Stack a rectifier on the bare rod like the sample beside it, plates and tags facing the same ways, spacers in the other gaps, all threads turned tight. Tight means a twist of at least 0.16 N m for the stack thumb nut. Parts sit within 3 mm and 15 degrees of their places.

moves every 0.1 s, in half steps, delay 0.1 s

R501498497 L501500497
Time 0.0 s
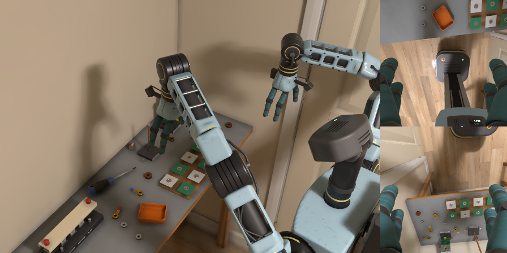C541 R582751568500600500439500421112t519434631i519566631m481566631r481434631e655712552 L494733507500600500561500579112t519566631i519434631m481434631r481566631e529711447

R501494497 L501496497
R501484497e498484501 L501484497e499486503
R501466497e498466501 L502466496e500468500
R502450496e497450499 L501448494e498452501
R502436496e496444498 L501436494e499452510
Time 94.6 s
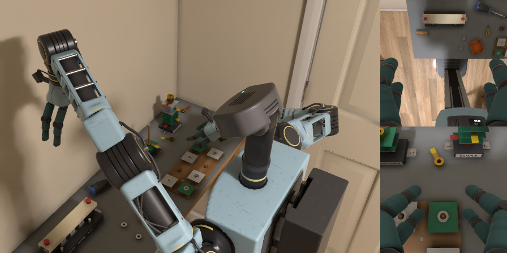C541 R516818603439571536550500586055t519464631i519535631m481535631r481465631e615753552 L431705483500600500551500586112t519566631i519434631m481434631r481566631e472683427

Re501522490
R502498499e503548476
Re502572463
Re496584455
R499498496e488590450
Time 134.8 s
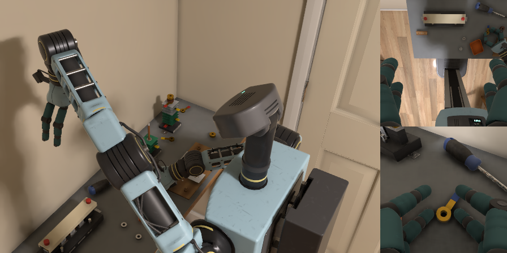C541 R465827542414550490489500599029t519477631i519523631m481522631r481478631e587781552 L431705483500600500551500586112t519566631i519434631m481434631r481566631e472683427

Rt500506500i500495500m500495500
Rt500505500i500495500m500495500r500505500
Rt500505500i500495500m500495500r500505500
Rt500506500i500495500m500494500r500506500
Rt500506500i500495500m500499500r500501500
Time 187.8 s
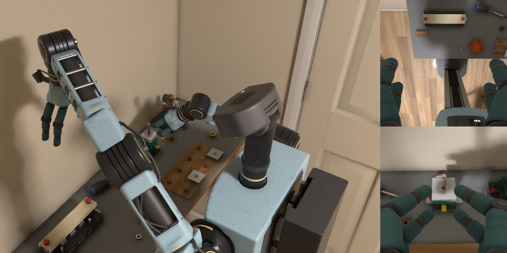C541 R481793588439570536551500586027t519478631i519521630m481521630r481479630e584782551 L431705483500600500551500586112t519566631i519434631m481434631r481566631e472683427

Rt500498500
hold
hold
hold
R503500498
R511508505501500502500
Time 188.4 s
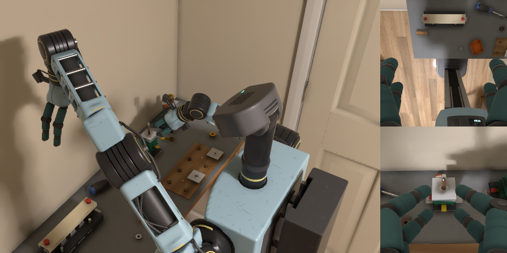C541 R481793588439570536551500586030t519477631i519523631m481523631r481477631e584782551 L431705483500600500551500586112t519566631i519434631m481434631r481566631e472683427

R524518515503500505500
R539538534508502512500
R551558550511502517500
R551576569513504520500e557510462
R544586584513504520500
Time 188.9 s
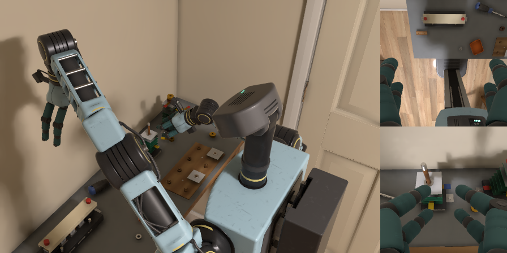C541 R487801595434564539551500586030t519477631i519523631m481523631r481477631e591783547 L431705483500600500551500586112t519566631i519434631m481434631r481566631e472683427

R527586590513504520500
R510578587512504518500
R499560570509504513500
R495542549507502510500
R496522527
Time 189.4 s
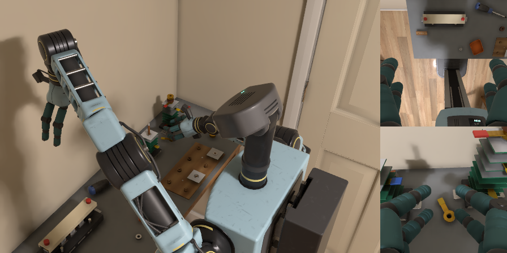C541 R491817613428552545554501584030t519477631i519523631m481523631r481477631e594785544 L431705483500600500551500586112t519566631i519434631m481434631r481566631e472683427

hold
hold
hold
hold
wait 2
R499514496502502499500
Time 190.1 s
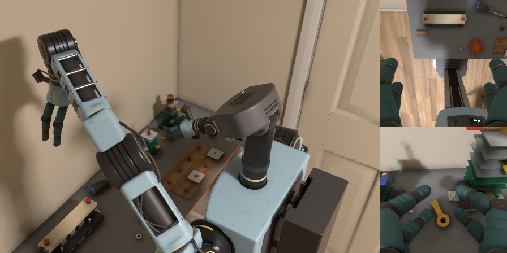C541 R491819616427550546554500584030t519477631i519523631m481523631r481477631e592785545 L431705483500600500551500586112t519566631i519434631m481434631r481566631e472683427

R499530496
R499540496500504500500
R501538497
R502526499
hold
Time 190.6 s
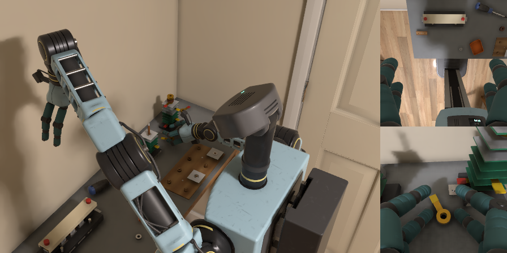C541 R490826616428550548555500583030t519477631i519523631m481523631r481477631e591787543 L431705483500600500551500586112t519566631i519434631m481434631r481566631e472683427

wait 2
Rm500501500
Rt500504500i500495500m500495500r500505500
hold
Rt500504500i500495500r500505500
Rt500504500i500495500m500495500r500505500
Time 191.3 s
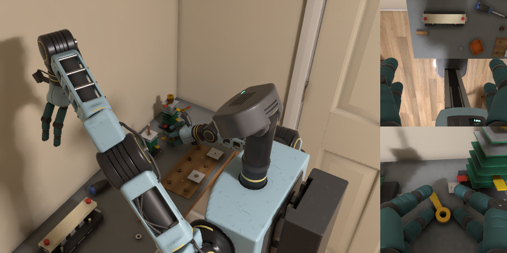C541 R491827616428550548555500583024t519480631i519520631m481521631r481480631e590787543 L431705483500600500551500586112t519566631i519434631m481434631r481566631e472683427

Rt500504500i500495500m500494500r500505500
Rt500504500i500495500r500506500
Rt500504500i500495500m500498499r500501500
Rt500504500i500495500
Rt500504500i500495500
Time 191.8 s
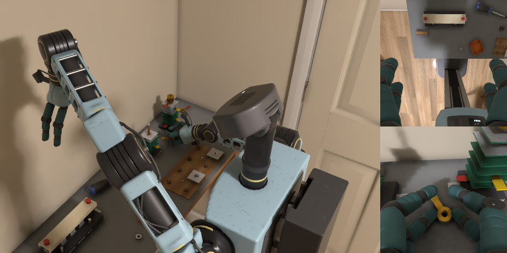C541 R491827616428550548555500583011t519486631i519513631m481519632r481483632e590787543 L431705483500600500551500586112t519566631i519434631m481434631r481566631e472683427

Rt500504500i500495500
Rt500504500i500495500m500499500
Rt500504500i500496500
Rt500505500i500497500
Rt500501500i500498499m500498499r500502499
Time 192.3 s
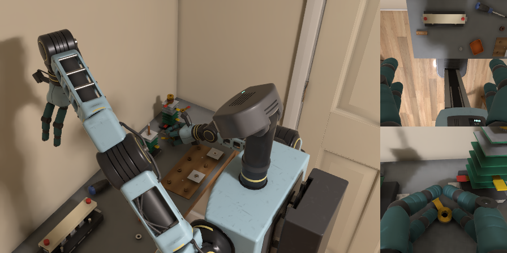C541 R491827616428550548555500583000t519491631i519506631m481519631r481484631e590787543 L431705483500600500551500586112t519566631i519434631m481434631r481566631e472683427

Rt500503498i500493496m500492497r500507497
Rt500502498i500494497m500494498r500506498
Ri500494498m500493499r500506499
Rt500503499m500493499r500506499
hold
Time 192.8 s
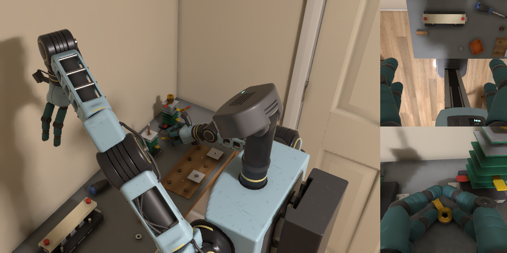C541 R491827616428550548555500583000t519492631i519505631m481519631r481485631e590787543 L431705483500600500551500586112t519566631i519434631m481434631r481566631e472683427

Rr500506498
hold
hold
Rt500502499i500496498
hold
hold
hold
hold
hold
hold
hold
hold
hold
hold
hold
hold
Rt500502499
Ri500497498
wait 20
R501490497
R501476494500498500500
R503454483500492500500
R509444463502482499500
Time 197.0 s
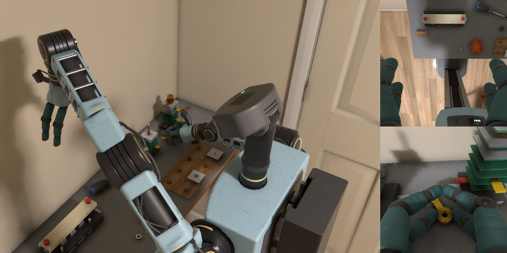C541 R490825616428550547555500584000t519492631i519505631m481519632r481485631e591787543 L431705483500600500551500586112t519566631i519434631m481434631r481566631e472683427

R515452422501462502500e573420538
R521472385500442500500e585380556
R523490362499430498500e574392542
R521498359499426498500e549446508
R505498360498420501500
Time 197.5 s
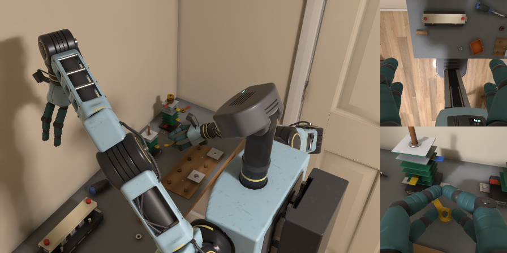C541 R494818596417551521524499597000t519492631i519505631m481519632r481485631e605771550 L431705483500600500551500586112t519566631i519434631m481434631r481566631e472683427

R484494357499412503500
R453492365498406504500
R426492379499404503500
R399494396498404501500
R384496409500404500500
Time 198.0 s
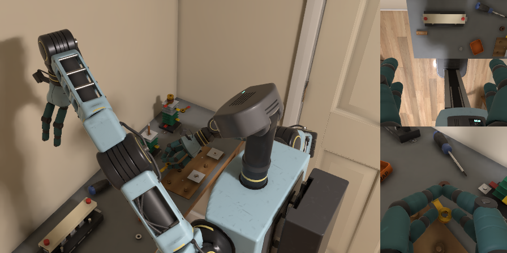C541 R487818567421550466461500592000t519492631i519505631m481518632r481485631e600775550 L431705483500600500551500586112t519566631i519434631m481434631r481566631e472683427

R391506426500418500500
R413522442500436500500
R448534462500462500500
R477538480
R494534492
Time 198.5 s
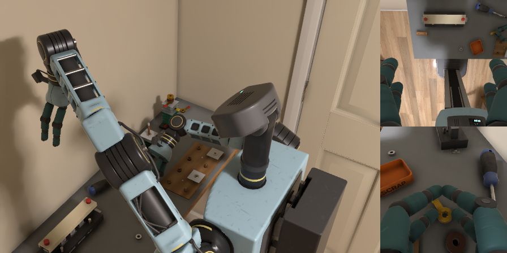C541 R468822553447550432421500562000t519492631i519505631m481518632r481485631e565782553 L430705483500600500551500586112t519566631i519434631m481434631r481566631e472683427

R502526496
R502516499502500499500
hold
hold
Rm500494498
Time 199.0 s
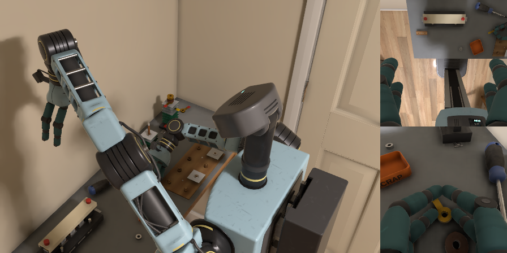C541 R468827553447550431421500561000t519492631i519505631m481518632r481484631e561783552 L431705483500600500551500586112t519566631i519434631m481434631r481566631e472683427

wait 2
Rt500499499i500500499m500496498r500504498
Rt500491500i500510500m500501499r500498499
Rt500484501i500519501m500506500r500492500
Rt500484501i500519501m500507500r500491500
Rt500490500m500507500r500491500
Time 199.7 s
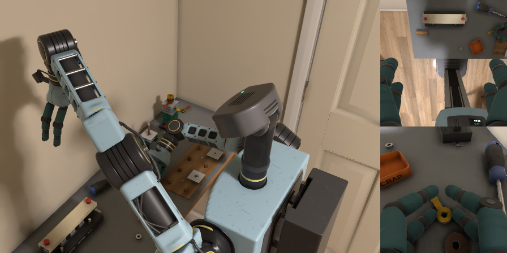C541 R468827553448550431421500561013t519484631i519513631m481519631r481482631e561783552 L431705483500600500551500586112t519566631i519434631m481434631r481566631e472683427

Rt500496500m500506500r500493500
Rm500505500r500495500
Rt500501500i500500499m500504501
Ri500499500
Rm500503501r500499501
R501486497r500501501
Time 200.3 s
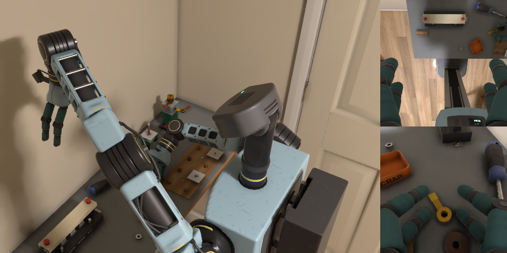C541 R468827553447550431421500561034t519475631i519525631m481526631r481472631e561783552 L431705483500600500551500586112t519566631i519434631m481434631r481566631e472683427

R501466497r500502500
R501444497m500500501
R502434496m500498500r500502500
R502446496
Rm500498499
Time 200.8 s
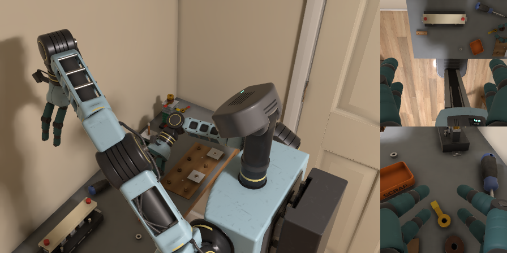C541 R468818553448551432421500561034t519475631i519525631m481527632r481474631e564781554 L431705483500600500551500586112t519566631i519434631m481434631r481566631e472683427

hold
hold
hold
hold
Re499488510
R501498497e503476519
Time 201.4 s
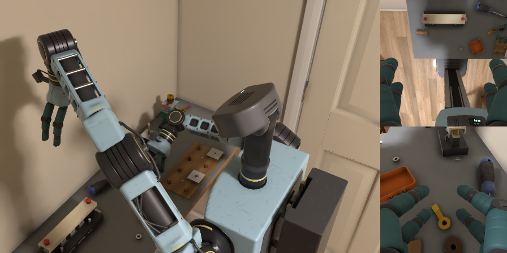C541 R468816553448550431421500561034t519475631i519525631m481525631r481475631e564781554 L431705483500600500551500586112t519566631i519434631m481434631r481566631e472683427

Re504466528
Ri500499500r500501500e506466527
R502500499500512500500t500504499i500493498m500494499r500507498
R503500498500526500500t500502500i500499500m500498500r500502500
R503502498502546499500t500505499i500491498m500492498r500509498
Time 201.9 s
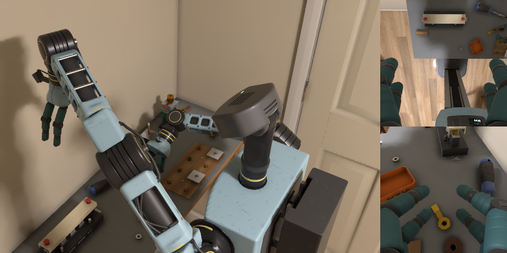C541 R468816553447550432422500562031t519476631i519523631m481524631r481477631e566775559 L431705483500600500551500586112t519566631i519434631m481434631r481566631e472683427

R503502498503562501500t500500501i500502501m500501501r500498501e584484504
R502504496501576502500
R502504496501584502500i500504501m500503501r500496501
R504502495498578501500t500499500
R503498491499564503500
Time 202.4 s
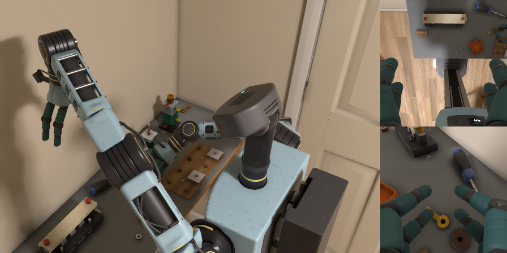C541 R467817554423552464457500590029t519477631i519522631m481522631r481478631e583771560 L431705483500600500551500586112t519566631i519434631m481434631r481566631e472683427

R501494487499552506500
R497496485499552506500
R496498491499566503500
R499502503501584502500
R502504511501596502500
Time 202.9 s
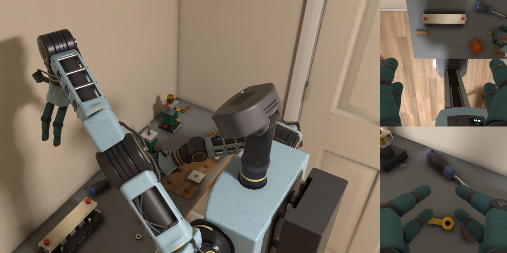C541 R467817552414550499499500600030t519477631i519523631m481523631r481477631e590777554 L431705483500600500551500586112t519566631i519434631m481434631r481566631e472683427

R505506511500602500500
R506506506502602499500e411590288
R503506501501598497500e394552313
R501506497501592497500
R498504494500582500500
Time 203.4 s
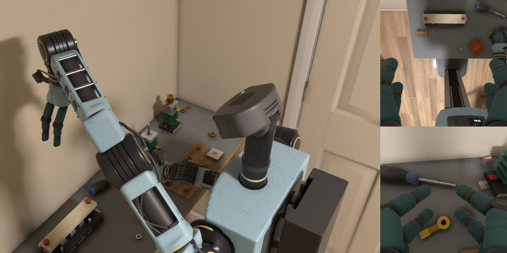C541 R468818555434550556564500577030t519477631i519523631m481523631r481477631e579803511 L431705482500600500551500586112t519566631i519434631m481434631r481566631e472683427

R500502493500566500500e408496427
R500502493502550499500
R499500496
R501500497500514500500
hold
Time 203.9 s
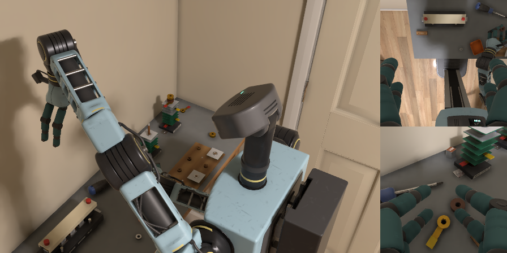C541 R468819555466550580592500540030t519477631i519523631m481523631r481477631e561803495 L430705482500600500551500586112t519566631i519434631m481434631r481566631e472683427

R502500499
hold
R502502499
R503516498
R504532499
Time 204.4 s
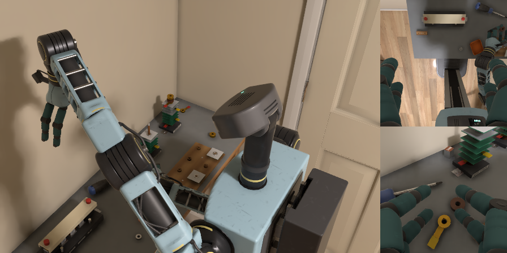C541 R468819555467550580593500538030t519477631i519523631m481523631r481477631e560803494 L431705482500600500551500586112t519566631i519434631m481434631r481566631e472683427

R504542499
R504540499
R503526498
hold
R502502499
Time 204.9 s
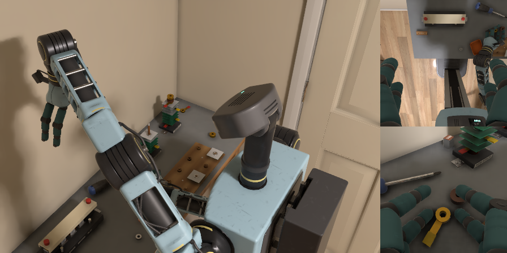C541 R468827555467550580593500538030t519477631i519523631m481523631r481477631e561803494 L431705482500600500551500586112t519566631i519434631m481434631r481566631e472683427

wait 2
Rt500505500i500495500m500495500r500505500
hold
Rt500505500i500495500r500506500
Rt500505500i500495500m500494500r500506500
Rt500505500i500495500r500506500
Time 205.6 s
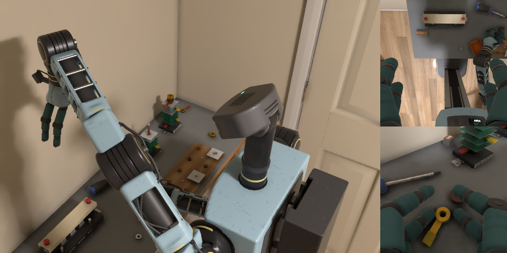C541 R468827555467550580593500538021t519481631i519518631m481521631r481481631e561803494 L431705482500600500551500586112t519566631i519434631m481434631r481566631e472683427

Rt500505500i500495500m500494500r500506500
Rt500505500i500495500m500493499r500507499
Rt500505500i500495500m500498499r500501499
Rt500505500i500495500m500498499r500501499
Rt500505500i500495500
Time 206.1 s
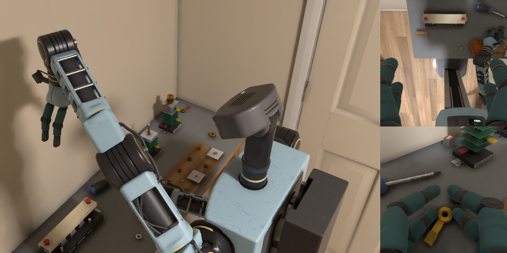C541 R468827555467550580593500538006t519489631i519511631m481519632r481484632e561803494 L431705482500600500551500586112t519566631i519434631m481434631r481566631e472683427

Rt500505500i500495500
Rt500502499i500497499m500495499r500504499
Rt500503498i500495497m500491497r500508497
Rt500502498i500496497m500493498r500507498
Rr500506498
hold
Ri500497499
hold
R500500500
R502490499500500500500
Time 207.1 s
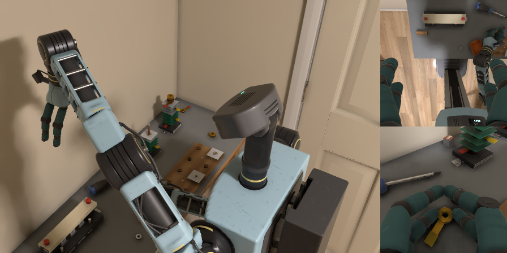C541 R468827555467550580593500538000t519494630i519507630m481519632r481485631e561803494 L431705482500600500551500586112t519566631i519434631m481434631r481566631e472683427

R501474502500498500500
R503452508500494500500
R508436519500484500500
R516422549500462500500e542506552
R522414579500440500500e569506600
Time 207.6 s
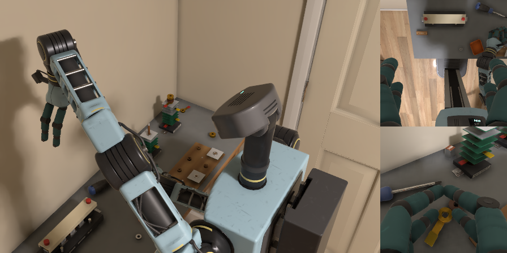C541 R469819557463550578590500543000t519494630i519507630m481519631r481485631e562803495 L430705482500600500551500586112t519566631i519434631m481434631r481566631e472683427

R527410602500422500500e592492652
R527408609501412502500e602466689
R528406611501408502500e605426711
R527404609501408502500
R527406605498414501500
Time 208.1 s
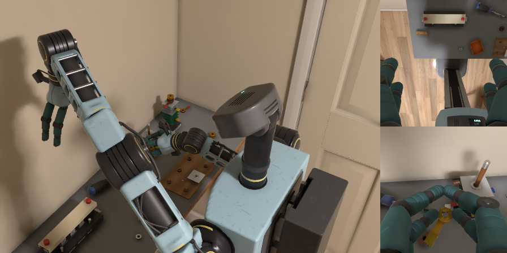C541 R473801578426551544551499586000t519494630i519507630m481519631r481485631e581799526 L431705483500600500551500586112t519566631i519434631m481434631r481566631e472683427

R524412597498424501500
R522428579499442503500
R514446558499458503500
R509468532
hold
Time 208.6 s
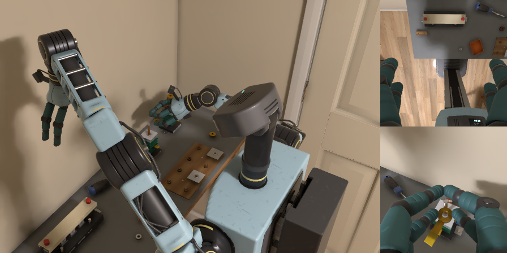C541 R477786594414551504505500600000t519494630i519507630m481519631r481485631e590776555 L431705483500600500551500586112t519566631i519434631m481434631r481566631e472683427

R503496501500498500500
hold
hold
R482500495500498500500
R464502493501496502500
R457504493501494502500
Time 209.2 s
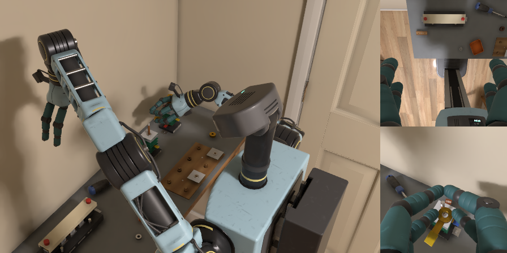C541 R477785595414551502503500600000t519494630i519507630m481519631r481485631e589775556 L431705483500600500551500586112t519566631i519434631m481434631r481566631e472683427

R462508494500494500500
R478510496500496500500
R491510497
R498510497
R501508497
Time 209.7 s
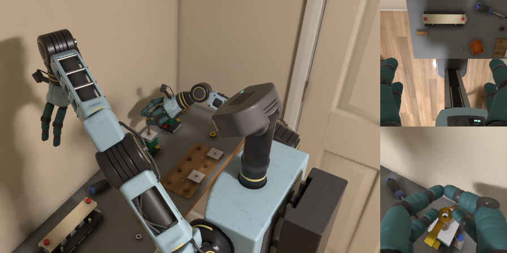C541 R469787594414550499499500600000t519494630i519507630m481519631r481485631e582776557 L431705483500600500551500586112t519566631i519434631m481434631r481566631e472683427

R501510497
R501514497
R501522497
R502530496
R502546496
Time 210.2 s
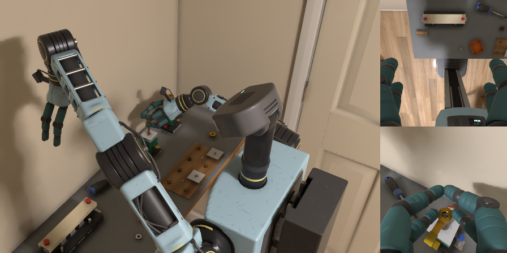C541 R469790594413550499499500600000t519494630i519507630m481519631r481485631e582777556 L431705483500600500551500586112t519566631i519434631m481434631r481566631e472683427

R501558497
R501552497
R501536497
R501516497
hold
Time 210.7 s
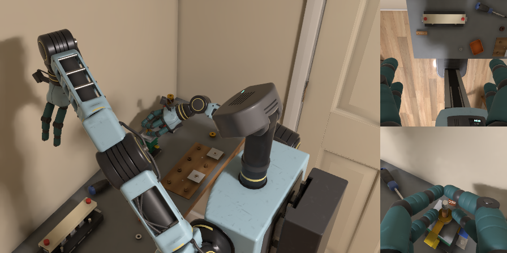C541 R469801594413550499499500600000t519494630i519507630m481519631r481485631e581781553 L431705483500600500551500586112t519566631i519434631m481434631r481566631e472683427

hold
hold
R501498497t500499500i500500499m500495498r500503498
R501500497t500487501i500511501m500504499r500494500
Rt500480501i500524501m500513500r500483500
R503496498t500474500i500526500m500516500r500481500
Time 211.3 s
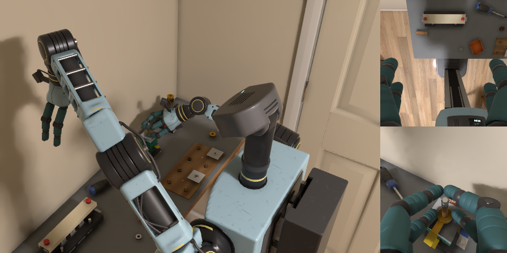C541 R469802595413550499499500600003t519490631i519509630m481519631r481483631e581781553 L431705483500600500551500586112t519566631i519434631m481434631r481566631e472683427

R508482497i500519500
R522464497
R554448498t500497500
R590444498500502500500
R618472496500512493500
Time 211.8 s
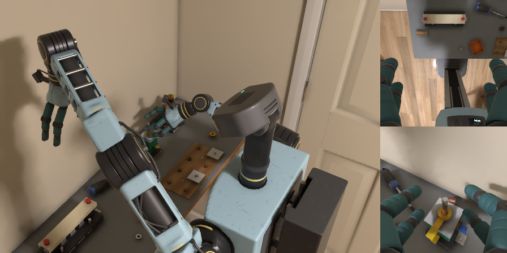C541 R473797595413550499499500600054t519465631i519535631m481535631r481465631e585779554 L431705483500600500551500586112t519566631i519434631m481434631r481566631e472683427

R633510493499524488500
R636546491498534482500
R637566493497540481500
R635574494496544479500
R634576495494544477500
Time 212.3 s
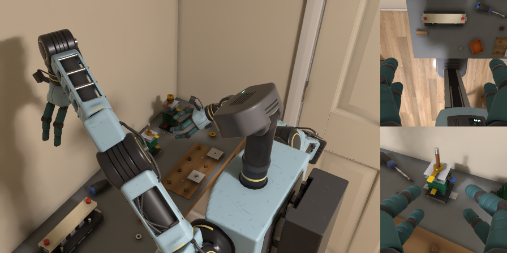C541 R500800594419557513517500599054t519465631i519535631m481535631r481465631e607776543 L431705483500600500551500586112t519566631i519434631m481434631r481566631e472683427

R629574495494542480500
R620570497494540480500
R599556497494532484500
R573540497495524489500
R542524498497514492500
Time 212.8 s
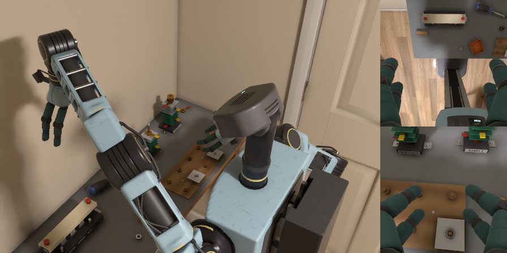C541 R526815594435568533545500589054t519465631i519535631m481535631r481465631e619778524 L431705483500600500551500586112t519566631i519434631m481434631r481566631e472683427

hold
hold
hold
hold
R501512497
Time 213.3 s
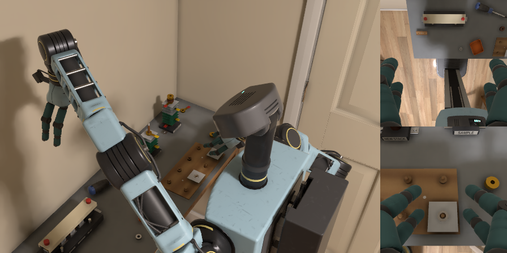C541 R532818594439571536550500586054t519465631i519535631m481535631r481465631e620778521 L431705483500600500551500586112t519566631i519434631m481434631r481566631e472683427

R502528496
R502538496
R501536497
R501522497
R501512497
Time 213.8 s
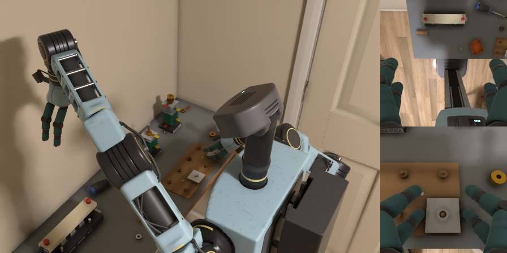C541 R532825594439571536550500586054t519465631i519535631m481535631r481465631e619780520 L431705483500600500551500586112t519566631i519434631m481434631r481566631e472683427

hold
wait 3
R501496497
hold
hold
hold
